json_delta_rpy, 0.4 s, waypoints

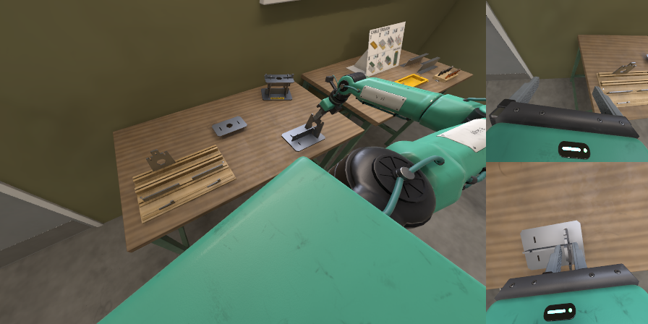R 364 -761 110, 33 -6 -94, -20 -98 0, 22. L 556 355 299, 72 -28 -63, -40 -92 -5, 110. Base. Head -41 54. Camera 109 -49 626, 45 -38 -81, -65 -76 0

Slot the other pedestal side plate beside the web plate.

{"right": {"position": {"x": 18.5, "y": 36.9, "z": 60.0}, "rotation": {"roll": -0.2, "pitch": -0.4, "yaw": 4.2}}, "left": {"position": {"x": 0.0, "y": 0.2, "z": 0.0}, "rotation": {"roll": -0.1, "pitch": 0.0, "yaw": 0.0}}, "base": {"forward": -0.1, "left": 0.1, "turn_left": 0.1}}
